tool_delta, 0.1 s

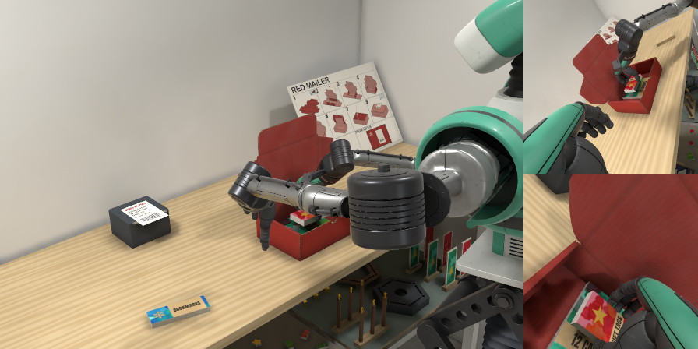R 102 762 1404, 6 99 9, -65 -3 76, 46, tips 16 18 124, 21 78 126, 5 79 125, -12 78 121, -28 74 110. L -10 628 1087, 1 98 20, -7 20 -98, 70, tips 15 -5 125, 21 -89 125, 4 -89 125, -12 -90 122, -28 -91 108. Base. Camera 1644, -1 42 91, 100 3 0

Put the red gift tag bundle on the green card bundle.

R503499524500500500485t502533490i499481496m500488497r500496500l500500500 L500500500500500500499t500500500i500501500m500499500r500500500l500500500
